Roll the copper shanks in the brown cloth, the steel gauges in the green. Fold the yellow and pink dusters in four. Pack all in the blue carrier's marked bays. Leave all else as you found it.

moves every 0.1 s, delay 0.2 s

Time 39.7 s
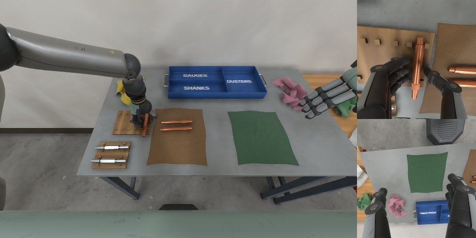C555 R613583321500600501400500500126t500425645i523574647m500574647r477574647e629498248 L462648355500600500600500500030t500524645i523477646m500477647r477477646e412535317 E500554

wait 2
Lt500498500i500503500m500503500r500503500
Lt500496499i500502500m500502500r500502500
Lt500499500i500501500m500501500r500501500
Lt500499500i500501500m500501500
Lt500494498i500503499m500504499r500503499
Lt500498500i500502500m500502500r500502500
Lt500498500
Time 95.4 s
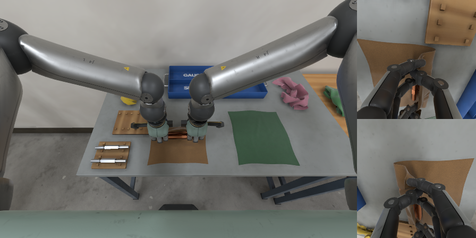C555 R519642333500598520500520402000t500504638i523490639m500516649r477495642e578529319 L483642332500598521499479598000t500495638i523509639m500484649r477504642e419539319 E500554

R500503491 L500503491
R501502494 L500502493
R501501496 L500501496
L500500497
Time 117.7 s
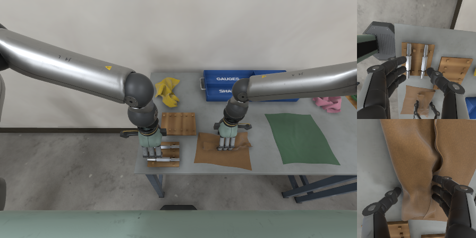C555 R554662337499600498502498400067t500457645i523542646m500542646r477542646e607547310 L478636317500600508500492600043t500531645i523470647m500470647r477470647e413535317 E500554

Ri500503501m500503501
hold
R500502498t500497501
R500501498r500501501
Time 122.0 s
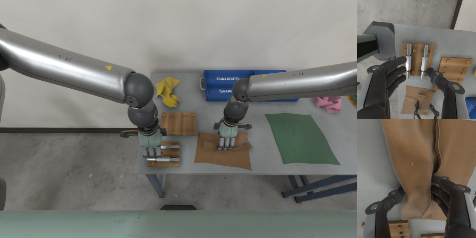C555 R554662337499600498502498400054t500465644i523536646m500537646r477538646e607547310 L478636317500600508500492600043t500531645i523470647m500470647r477470647e413535317 E500554

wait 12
R500499499502500500500
R500499498503500499500t500525493i500486498m500485498r500485498
R500499498505500499500t500525493i500486498
R500498498507500499500t500526493i500486498r500485498
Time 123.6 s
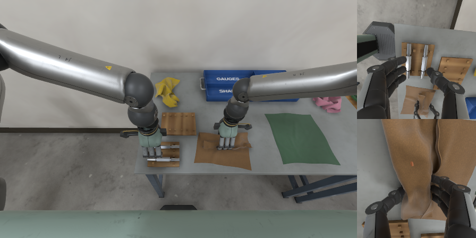C555 R553661337499600499502499400053t500466644i523536646m500537646r477537647e608547309 L478636317500600508500492600043t500531645i523470647m500470647r477470647e413535317 E500554

R500497497508501500500i500486498m500485498
R500495497509501500500
R500495497509500499500i500486498m500484498r500485498
R500495498509500499500t500522494m500486498
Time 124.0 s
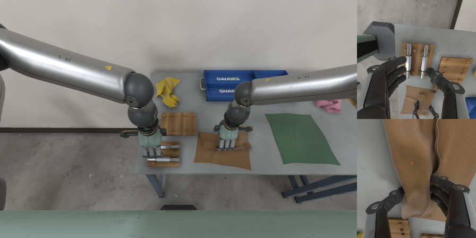C555 R553660336500600509501509400051t500467644i523535646m500536646r477536647e609547308 L478636317500600508500492600043t500531645i523470647m500470647r477470647e413535317 E500554

R500497498507500500500t500516496i500489498m500488498r500489498
R499497499507500500500t500509498i500491499m500491499r500491499
R499496499507500500500t500502501i500494500m500494500r500495500
R499495498507500500500t500495504i500498501m500498501r500498501
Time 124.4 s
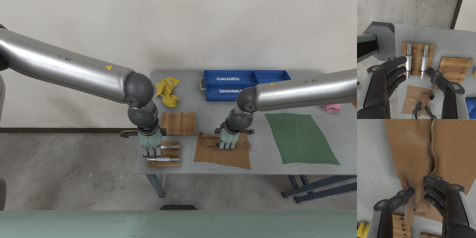C555 R554659336501598521501521402016t500489639i523523645m500523645r477523645e612546306 L478636317500600508500492600043t500531645i523470647m500470647r477470647e413535317 E500554

R499495497507500500500t500493504
R499495497507499500500e505504496
R500496497506499500500t500489503i500504501m500504501r500503501e508509495
R500496497506500500500e507509496
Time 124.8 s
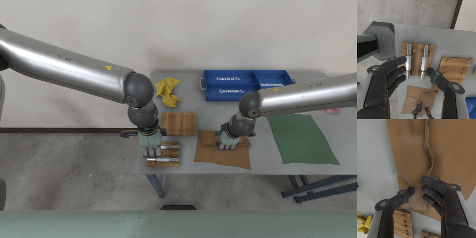C555 R553657335501595531501531405016t500486642i523519645m500519645r477520646e614546305 L478636317500600508500492600043t500531645i523470647m500470647r477470647e413535317 E500554

R499498498504500500500t500492502i500503501m500503501
R499499499502500500500
R499499499
hold
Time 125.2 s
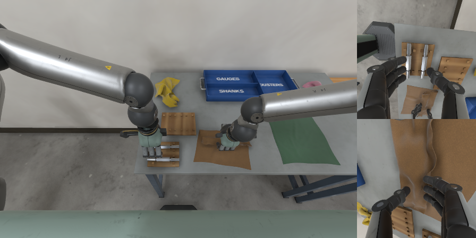C555 R553656335501593538502537407028t500477645i523523646m500523646r477522646e616549303 L478636317500600508500492600043t500531645i523470647m500470647r477470647e412535317 E500554

Rt500501500i500499500
R499498501498500500500t500502500m500499500r500499500
R499495504496500500500t500501500m500499500r500501500
R498492509493501500500t500501500r500500501
R497491512489501500500t500505498i500497499m500497499r500498499
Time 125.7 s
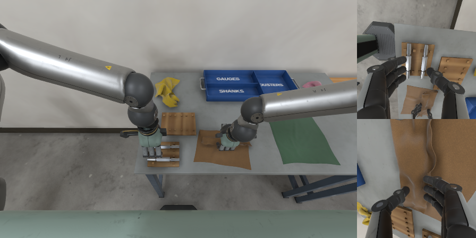C555 R553655335501593537502537407029t500476645i523523647m500523647r477522646e616549303 L478636317500600508500492600043t500531645i523470647m500470647r477470647e412535317 E500554

R497493513488501501500t500502500i500498500m500498500r500498500
R498496513490501501500t500502500m500499500
R498498513491500500500t500498501i500501501m500501501r500501501
R497499514490500500500t500500501i500498500m500498500r500498500
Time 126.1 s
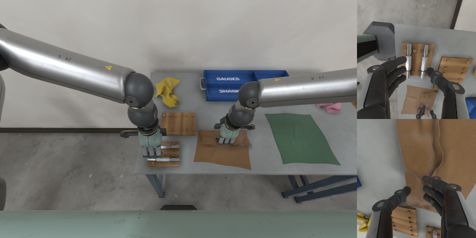C555 R552653340500597523500523403024t500479644i523521646m500521646r477521646e613546305 L478636317500600508500492600043t500531645i523470647m500470647r477470647e413535317 E500554

R498500515490500500500t500504499
R498501514492500500500t500501500i500499500m500499500r500499500
R498501512493500500500
R499502509495500499500t500503499i500498499m500498499r500498499
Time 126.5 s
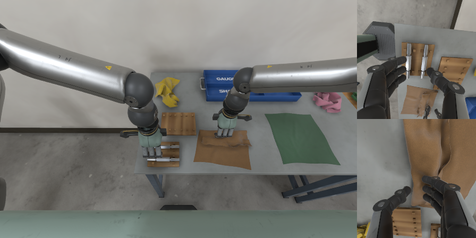C555 R552653346500600508500508400023t500479645i523520647m500520647r477520647e608545309 L478636317500600508500492600043t500531645i523470647m500470647r477470647e413535317 E500554

R499505505497500499500t500500501i500499500m500498500r500498500
R499508501499500500500t500502500i500498500
R500507499t500498500i500500501m500500501
Rt500499500
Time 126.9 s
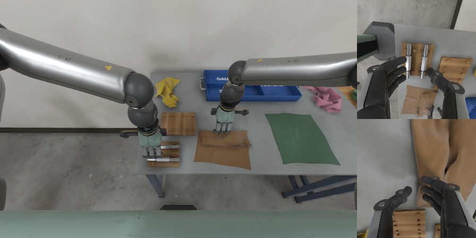C555 R551654350500600500500500400019t500481644i523518646m500518646r477519646e603546312 L478636317500600508500492600043t500531645i523470647m500470647r477470647e413535316 E500554

hold
hold
hold
R500500499
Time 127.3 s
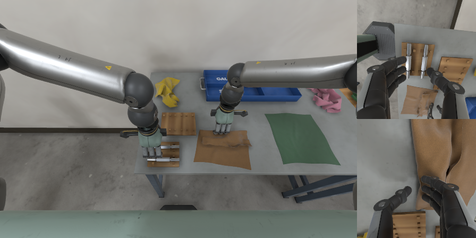C555 R551656350500600500500500400020t500480645i523519647m500519647r477518647e602547312 L478636317500600508500492600043t500531645i523470647m500470647r477470647e413535317 E500554

R500501499
R500501499
R500501499
R499501499
R499501499
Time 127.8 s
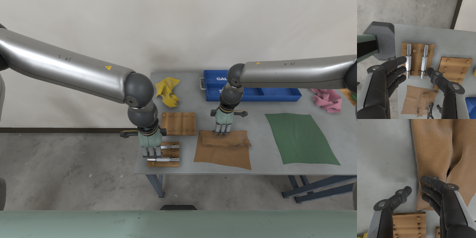C555 R551657350500600500500500400020t500480645i523519647m500519647r477518647e602548312 L478636317500600508500492600043t500531645i523470647m500470647r477470647e413535317 E500554

R500501498i500500499
R500501498
hold
R500501499
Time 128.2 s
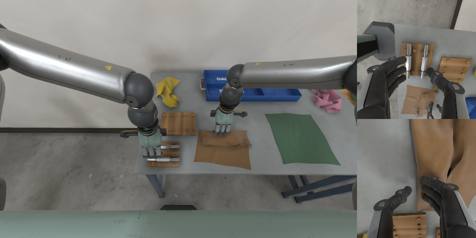C555 R551657350500600500500500400020t500480645i523517646m500518647r477518647e602548313 L478636317500600508500492600043t500531645i523470647m500470647r477470647e413535317 E500554

Ri500501501
hold
Ri500502501m500501500
hold
hold
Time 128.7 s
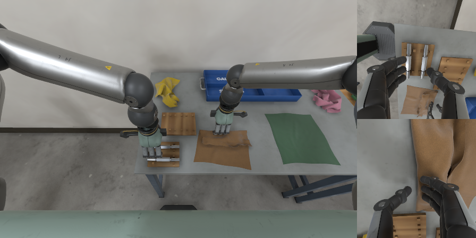C555 R551658351500600500500500400020t500480645i523517646m500518647r477518647e602548313 L478636317500600508500492600043t500531645i523470647m500470647r477470647e413535317 E500554

R500500498i500503501
R500500496m500501500
R500501494i500503502
R500501493i500504502
R500501492
R500501491i500506502
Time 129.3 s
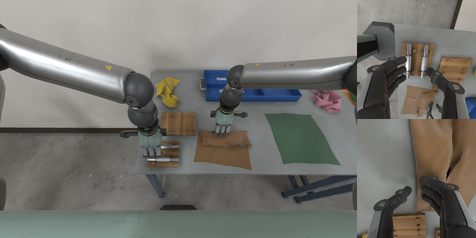C555 R551658350500600500500500400019t500480645i523516646m500517646r477518647e602548312 L478636317500600508500492600043t500531645i523470647m500470647r477470647e413535317 E500554

R500501491i500507502
R499502492i500507503m500503501
R499501493i500505502
R499501493i500499499
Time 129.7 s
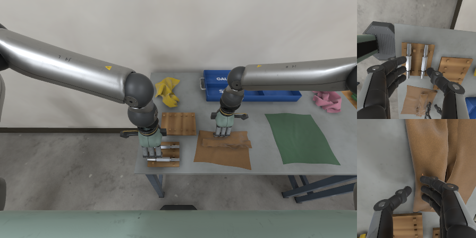C555 R551657347500600500500500400019t500480645i523518646m500517646r477517646e604548312 L478636317500600508500492600043t500531645i523470647m500470647r477470647e413535317 E500554

R500501493i500497498r500503501
R500501492i500497498m500499500
R500500492i500498500m500499500
R499500493r500503501
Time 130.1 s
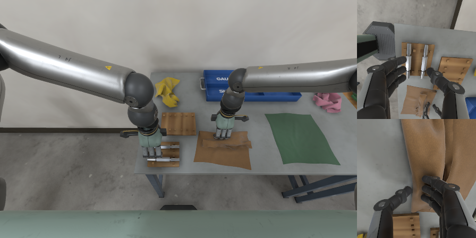C555 R551658345500600500500500400021t500480645i523520647m500519647r477516646e605549311 L478636317500600508500492600043t500531645i523470647m500470647r477470647e413535317 E500554

R499500493r500501500
R499501493r500499500
R500501493i500502501
R500501492i500504501
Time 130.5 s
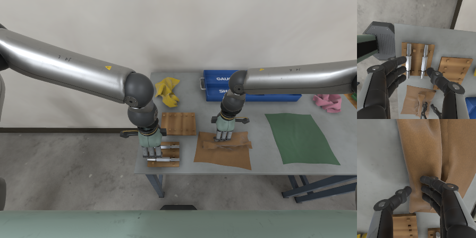C555 R551658342500600500500500400019t500480645i523516646m500517646r477519647e606549310 L478636317500600508500492600043t500531645i523470647m500470647r477470647e413535317 E500554

R500501492
R500502492i500505501m500503501
R500501492i500506502m500504501r500502501
R500501491i500506502
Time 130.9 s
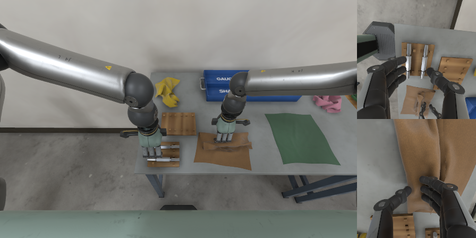C555 R551658340500600500500500400018t500480645i523515646m500516646r477517646e607549310 L478636317500600508500492600043t500531645i523470647m500470647r477470647e413535317 E500554

R500502493
R499501496i500499500
R499501498m500499500r500503501
Ri500498499r500503501
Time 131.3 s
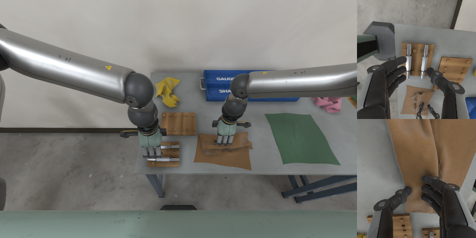C555 R551658337500600500500500400021t500480645i523520647m500519647r477517646e608549309 L478636317500600508500492600043t500531645i523470647m500470647r477470647e413535317 E500554

hold
hold
hold
hold
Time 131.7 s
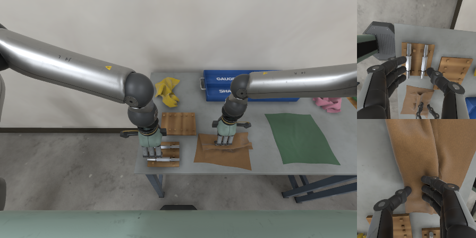C555 R551658337500600500500500400021t500480645i523518647m500518647r477518646e608549309 L478636317500600508500492600043t500531645i523470647m500470647r477470647e413535317 E500554

hold
Rr500501501
hold
hold
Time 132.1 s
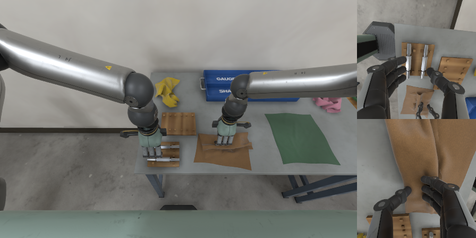C555 R551658337500600500500500400021t500480645i523518646m500518647r477519647e608549309 L478636317500600508500492600043t500531645i523470647m500470647r477470647e413535317 E500554

hold
Rt500500501r500500501
R499501497
R500501495
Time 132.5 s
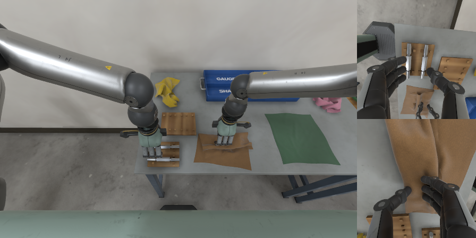C555 R551658337500600500500500400020t500480645i523518646m500518647r477519647e608549309 L478636317500600508500492600043t500531645i523470647m500470647r477470647e413535317 E500554

R500501493t500501500
R500501493r500499499
R500501493
R500501492
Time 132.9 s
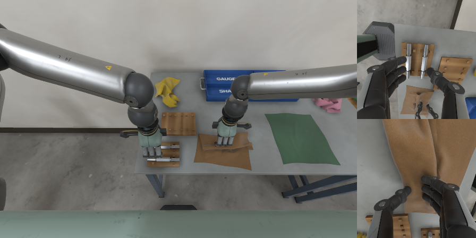C555 R551658335500600500500500400021t500480646i523518646m500518647r477519648e609549309 L478636317500600508500492600043t500531645i523470647m500470647r477470647e413535317 E500554

R500501492
R500501492t500502499
R500501492
R500502491i500501501
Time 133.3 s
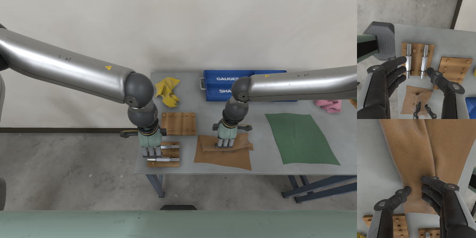C555 R551658333500600501500501400021t500479646i523517646m500518647r477518647e610549308 L478636317500600508500492600043t500531645i523470647m500470647r477470647e413535317 E500554

R500502491
R499501492
R499501492i500503501
R499501492
